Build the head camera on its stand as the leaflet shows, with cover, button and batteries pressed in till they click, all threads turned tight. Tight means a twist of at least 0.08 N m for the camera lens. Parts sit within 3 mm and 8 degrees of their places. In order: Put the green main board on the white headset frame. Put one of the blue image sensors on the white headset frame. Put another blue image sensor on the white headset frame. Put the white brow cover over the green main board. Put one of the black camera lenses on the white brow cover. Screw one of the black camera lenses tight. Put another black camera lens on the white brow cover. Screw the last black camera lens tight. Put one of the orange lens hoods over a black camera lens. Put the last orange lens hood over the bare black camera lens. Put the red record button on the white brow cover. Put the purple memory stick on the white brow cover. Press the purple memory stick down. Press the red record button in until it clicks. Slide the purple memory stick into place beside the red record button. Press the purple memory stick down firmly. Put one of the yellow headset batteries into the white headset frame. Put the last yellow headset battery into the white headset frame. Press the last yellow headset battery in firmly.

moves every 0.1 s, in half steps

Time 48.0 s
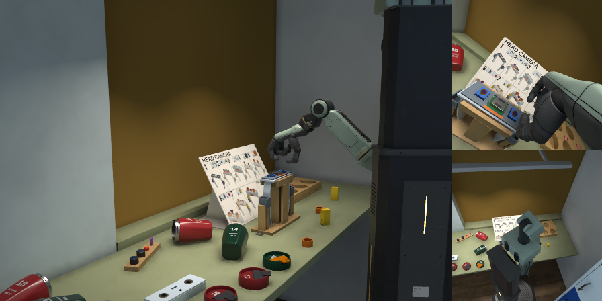C509 R556576674489599507416487553018t522530629i523581631m508553589r487549579e645574616

R516492590500504500500
R518506599500514500500
R517514596501524498500
R516522585502528499500
R514530575502528501500
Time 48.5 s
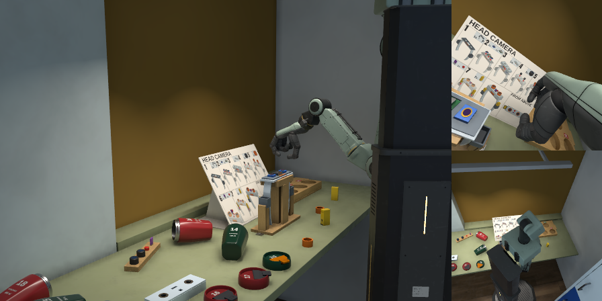C509 R560578699491599508425488565018t522530629i523581631m508553589r487549580e638573624

R510534553502522501500
R506534531502516499500
R503522513
R501508502502502501500
hold
